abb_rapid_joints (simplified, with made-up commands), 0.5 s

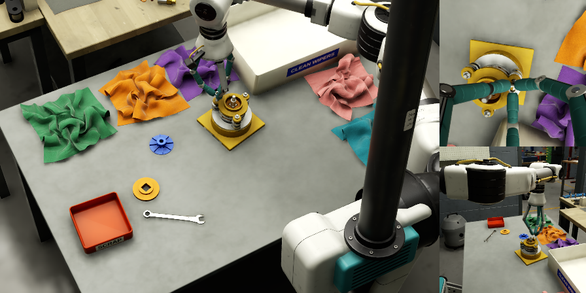R joints 97 23 -89 65 -94 93 -131, 671 -77 107, -7 -7 -100, 99 -11 -6, 6, tips 0 -10 199, 8 4 199, -8 5 199. Torso joints 196. Base. Camera -283 482 1468, 49 -30 -82, -45 -89 6
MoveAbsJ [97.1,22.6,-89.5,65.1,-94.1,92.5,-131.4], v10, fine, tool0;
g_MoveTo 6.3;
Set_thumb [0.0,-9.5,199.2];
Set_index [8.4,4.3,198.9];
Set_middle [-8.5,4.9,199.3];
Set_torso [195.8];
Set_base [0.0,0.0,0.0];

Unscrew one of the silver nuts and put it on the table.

MoveAbsJ [98.7,25.0,-89.4,76.7,-92.3,93.1,-102.2], v100, fine, tool0;
g_MoveTo 0.0;
Set_thumb [0.0,-2.6,197.0];
Set_index [0.6,-0.6,195.8];
Set_middle [-0.3,-0.8,196.1];
Set_base [0.0,0.1,0.0];
